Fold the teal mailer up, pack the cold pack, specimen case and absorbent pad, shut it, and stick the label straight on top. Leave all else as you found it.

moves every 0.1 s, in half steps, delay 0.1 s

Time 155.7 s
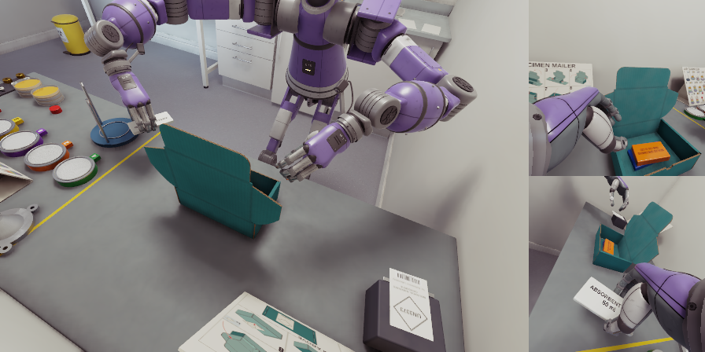C548 R426614395500600501557501418050t515512624i520577626m503577625r488577621e429558483 L521597346435575514542520589031t515477625i521430625m503430625r487429622e629577395

R568498452499540498500
R568500452499540498500
R568498452500540500500
R568496454500540500500
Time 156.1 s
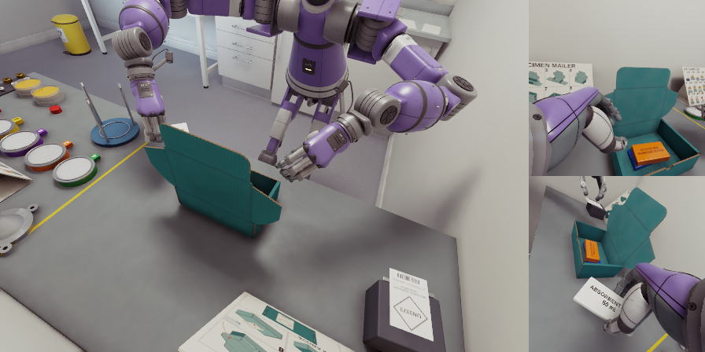C548 R440614385500600500532500405050t515512624i520577626m503577625r488577621e431553479 L521597346435575514542520589031t515477625i521430625m503430625r487429622e629577395

R568498454500542500500e523462453
R568500452499542498500e531460444
R570498451497542499500
R568498454500540500500
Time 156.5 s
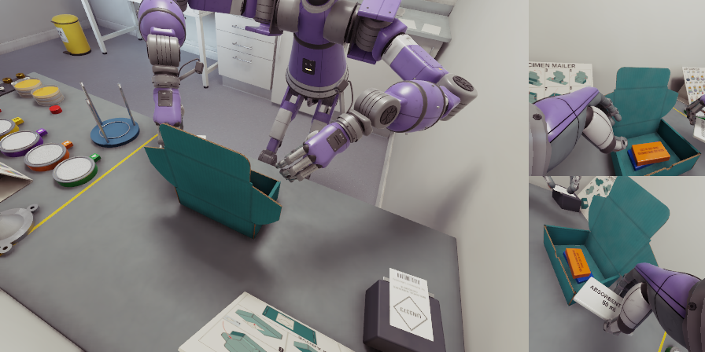C548 R454614375500600500504500400050t515512624i520577626m503577625r488577621e437546468 L521597346435575514542520589031t515477625i521430625m503430625r487429622e629577395

R571496451500542500500
R571502451500542500500t499514499i501493499m501495499r499499500
R576504447500538500500e561492429
R582508445500532500500e574496422
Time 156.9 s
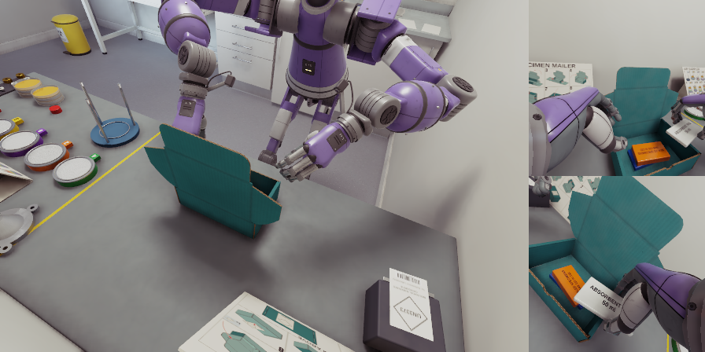C548 R467614366500600500479500402050t515512624i521577626m504577625r488577621e444543457 L521597346435575514542520589031t515477625i521430625m503430625r487429622e629577395

R583518447498528501500e577508425
R571536455498522501500e570522436
R547560472500514500500e546540456
R519572487e517562477
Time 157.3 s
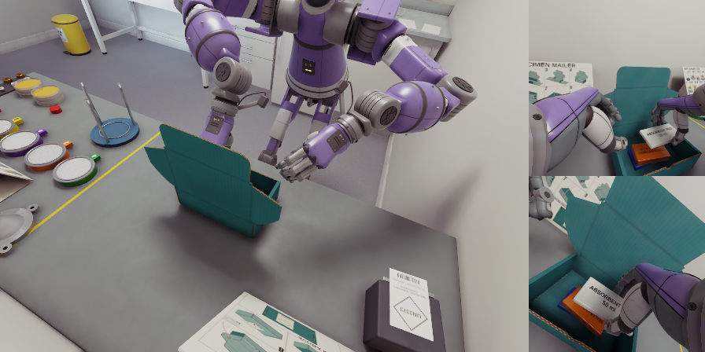C548 R484619355500600500459500409050t514512625i521577626m504577625r487577621e461547440 L521597346435575514542520589031t515477625i521430625m503430625r487429622e629577395

R502572499
R497546499497500499500t501511499i500495499m500496499r500499500
R501526502t500504500i500498500m500499500 L500504500
Rt500499500i500501500m500501500r500501500
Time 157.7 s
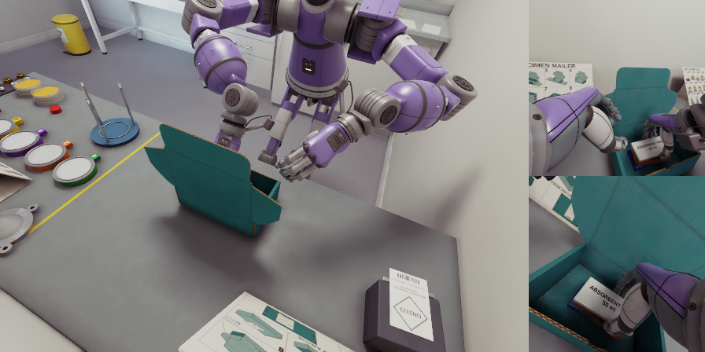C548 R485631354500600500457500410051t514512625i521577625m504577625r487577621e461555439 L521597346435575514542520589031t515477625i521430625m503430625r487429622e628577395

Rt500499500i500501500m500501500r500502500
R500502500t500498500i500502500m500502500r500502500
Rt500498500i500502500m500503500r500503500
Rt500495500i500507500m500507500r500507500
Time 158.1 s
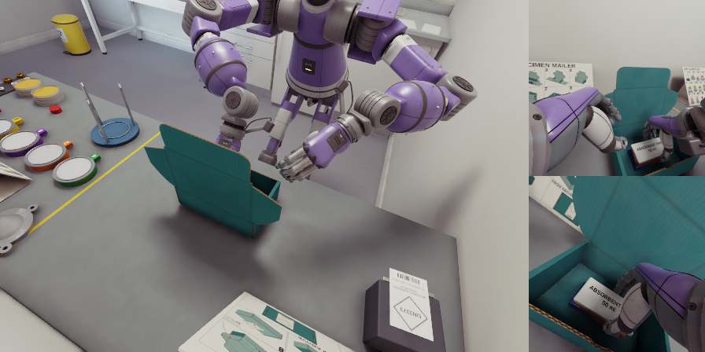C548 R485631354500600500457500410055t514509625i521579626m504579625r487579621e461556439 L521597346435575514542520589031t515477625i521430625m503430625r487429622e628577395

Ri500508500m500508500r500509500
Rt500498500
hold
R500492500t501502500i499499500m500499500r500499501 L504498494
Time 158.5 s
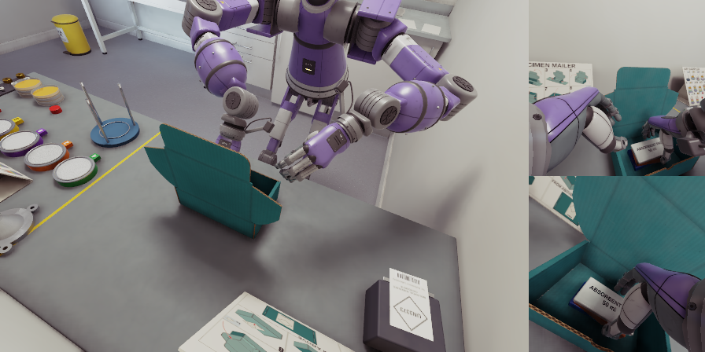C548 R485631354500600500457500409067t514505625i522587626m504588625r487588621e461556439 L521597346435575514542520589031t515477625i521430625m503430625r487429622e628577395

R498456501t501503500 L519488470
R494418502t501507500i500496500m500497500r500496500 L536478440
R483402511496500495500t500503500m500497500e470446528 L540474422
R466414523492498490500t500502500i500498500m500498500r500496500e451450547 L531478421
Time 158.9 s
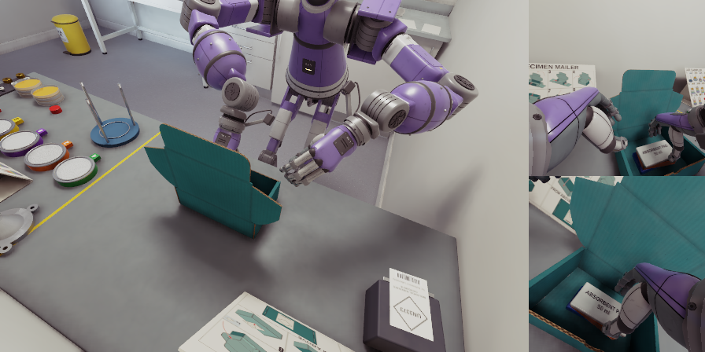C548 R485623354500600500457500409062t515509625i521585626m504586625r487586622e460551440 L524595340435575514542520589031t515477625i521430625m503430625r487429622e628576395

R443426538486498484500t500506500i500496500m500497500e428464571 L509486418
R426436548484498478500t500503500i500496500m500495500r500496500e416480590 L487494417
R418446551480496475500t499500500i500499500m500499500e415498601 L466502419
R413446549480496475500t500505499i500497499m500497499r500496500e424504606 L459506423
